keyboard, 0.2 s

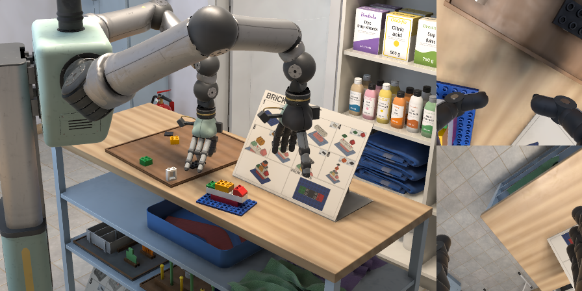R 192 692 1534, 0 100 0, -28 0 96, 126, tips 0 -75 145, 23 74 147, 0 74 147, -23 74 147. L -33 895 1973, 0 100 -1, 39 1 92, 41, tips 0 30 129, 23 -97 134, 0 -28 130, -23 -102 130. Base. Camera 1835, 0 39 92, 100 -1 0

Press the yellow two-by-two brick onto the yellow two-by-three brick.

L> a17 f1 w43 q5 x1 index 0 -3 -2 ring 0 -1 -1
